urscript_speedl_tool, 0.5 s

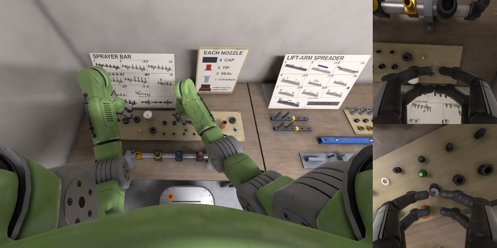R -6 768 420, 0 100 0, -93 0 36, 18, tips 18 -17 131, 18 17 131, -18 17 130, -18 -17 131. L -298 643 358, 0 100 0, -100 0 0, 12, tips 18 14 131, 18 -14 131, -18 -8 128, -18 7 128. Base. Head 0 63. Camera 802, 0 89 45, 100 0 0

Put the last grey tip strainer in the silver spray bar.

speedl(in_tool([-0.001, 0.000, 0.005, 0.00, 0.00, 0.00]), a=5) # right
rq_move(255) # right
set_thumb([0.000, 0.012, 0.000]) # right
set_index([0.000, -0.013, 0.000]) # right
set_middle([0.000, -0.011, 0.000]) # right
set_ring([0.000, 0.013, 0.000]) # right
speedl(in_tool([0.000, 0.000, 0.000, 0.00, 0.00, 0.00]), a=5) # left
rq_move(255) # left
set_thumb([0.000, 0.000, 0.000]) # left
set_index([0.000, 0.000, 0.000]) # left
set_middle([0.000, 0.000, 0.000]) # left
set_ring([0.000, 0.000, 0.000]) # left
set_base([0.000, 0.000, 0.000])
set_head([0.00, 0.00])
